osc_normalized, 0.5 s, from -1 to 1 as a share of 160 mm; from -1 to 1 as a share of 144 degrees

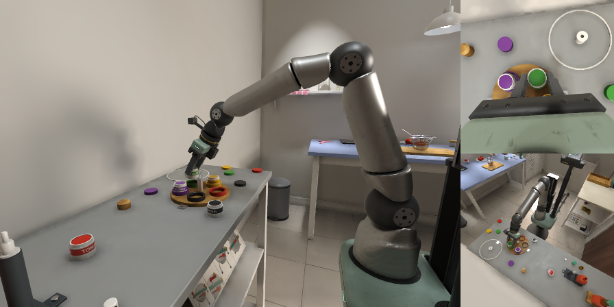R 630 6 72, 52 -1 -85, -2 -100 0, 41. Base. Camera 228 657 288, 36 -91 -21, -93 -37 -1

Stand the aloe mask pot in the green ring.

[0.000, -0.001, -0.101, 0.000, 0.000, 0.000, 0.43, 0.000, 0.000, 0.000]
